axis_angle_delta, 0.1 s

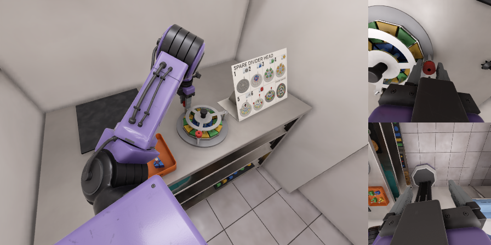R 388 -170 385, 0 0 -100, 0 -100 0, 94. L 489 549 90, 0 0 -100, 9 100 0, 39. Base. Head 52 48. Camera 99 62 629, 41 53 -74, 79 -62 0

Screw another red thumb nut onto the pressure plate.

right position: 0.0 0.0 0.0
left position: 0.0 0.0 0.0; rotation: 0.01 0.00 1.00 2.0; gripper: 0.0
base: 0.0 0.0 0.0
